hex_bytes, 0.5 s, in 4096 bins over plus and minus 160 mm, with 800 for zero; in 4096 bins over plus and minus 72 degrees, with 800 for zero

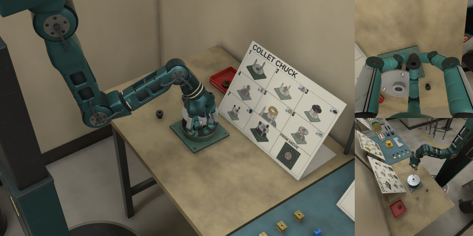R 58 1119 1089, 1 100 0, -98 1 20, 21, tips 0 -19 152, 16 10 152, -16 9 152. Base. Camera 2101, -1 70 71, 100 1 0

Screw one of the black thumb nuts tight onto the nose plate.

4E582B7298017FA5F9F57800800800800800800800800800800800800
